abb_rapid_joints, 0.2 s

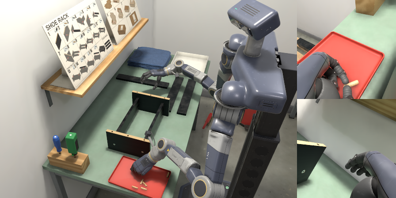R joints 62 25 -36 72 83 -61 -70, 563 -330 114, 46 36 -81, 75 33 57, 80, tips 15 -1 124, 21 94 125, 4 95 125, -13 95 122, -28 96 107. L joints 80 45 -125 101 -2 -62 119, 442 231 1, 26 -33 -91, -61 -78 11, 0, tips 18 -36 106, 19 -54 108, 7 -45 64, -9 -41 57, -21 -41 51. Torso joints 641. Base. Camera 153 1005 1093, 23 -75 -62, -96 -30 0
T_ROB_R: MoveAbsJ [62.2,25.4,-35.7,71.5,83.1,-61.4,-70.1], vmax, fine, tool0;
T_ROB_R: g_MoveTo 80.3;
T_ROB_R: Set_thumb [15.3,-0.7,124.1];
T_ROB_R: Set_index [20.7,94.5,125.4];
T_ROB_R: Set_middle [4.1,94.7,125.2];
T_ROB_R: Set_ring [-12.6,95.3,121.9];
T_ROB_R: Set_little [-27.5,96.0,106.6];
T_ROB_L: MoveAbsJ [80.2,44.8,-124.8,101.4,-1.5,-62.2,119.2], vmax, fine, tool0;
T_ROB_L: g_MoveTo 0.0;
T_ROB_L: Set_thumb [17.9,-35.9,106.0];
T_ROB_L: Set_index [19.1,-53.8,107.7];
T_ROB_L: Set_middle [6.5,-44.6,63.7];
T_ROB_L: Set_ring [-9.5,-41.0,57.0];
T_ROB_L: Set_little [-21.5,-41.3,51.2];
Set_torso [640.8];
Set_base [0.0,0.0,0.0];

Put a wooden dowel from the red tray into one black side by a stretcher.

T_ROB_R: g_MoveTo 80.5;
T_ROB_R: Set_thumb [15.3,-0.5,124.1];
T_ROB_R: Set_middle [4.1,93.9,125.2];
T_ROB_R: Set_ring [-12.6,95.1,122.0];
T_ROB_R: Set_little [-27.4,96.2,106.9];
T_ROB_L: MoveAbsJ [80.1,44.9,-124.5,101.8,-1.2,-62.5,119.0], vmax, fine, tool0;
T_ROB_L: g_MoveTo 0.1;
T_ROB_L: Set_thumb [17.9,-43.9,102.5];
T_ROB_L: Set_index [20.1,-46.3,103.7];
T_ROB_L: Set_middle [6.6,-44.9,62.4];
T_ROB_L: Set_ring [-10.0,-41.5,56.6];
T_ROB_L: Set_little [-21.0,-40.9,51.6];
Set_base [0.1,0.1,0.0];
